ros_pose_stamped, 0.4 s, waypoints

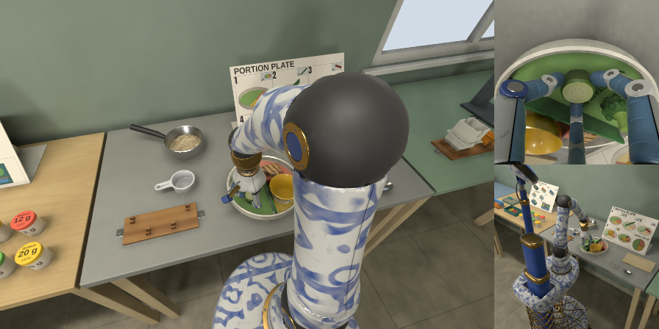R 390 18 28, 6 -9 -99, 99 10 5, 37, tips 0 -25 146, 24 14 146, -23 13 146. Base. Head -15 49. Camera 15 131 633, 63 -17 -76, -26 -97 0
pose: {position: {x: 0.3905, y: 0.0175, z: 0.0278}, orientation: {x: 0.670, y: 0.740, z: -0.013, w: 0.054}}
gripper: {position: 0.0366}
thumb: {thumb_x: 0.0000, thumb_y: -0.0250, thumb_z: 0.1463}
index: {index_x: 0.0238, index_y: 0.0137, index_z: 0.1460}
middle: {middle_x: -0.0230, middle_y: 0.0131, middle_z: 0.1465}
base: {forward: 0.0000, left: 0.0000, turn_left: 0.000}
head: {pan: -0.260, tilt: 0.861}

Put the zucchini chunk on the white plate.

pose: {position: {x: 0.3902, y: 0.0168, z: 0.0274}, orientation: {x: 0.670, y: 0.740, z: -0.013, w: 0.053}}
gripper: {position: 0.0414}
thumb: {thumb_x: 0.0000, thumb_y: -0.0273, thumb_z: 0.1463}
index: {index_x: 0.0264, index_y: 0.0152, index_z: 0.1459}
middle: {middle_x: -0.0243, middle_y: 0.0142, middle_z: 0.1465}
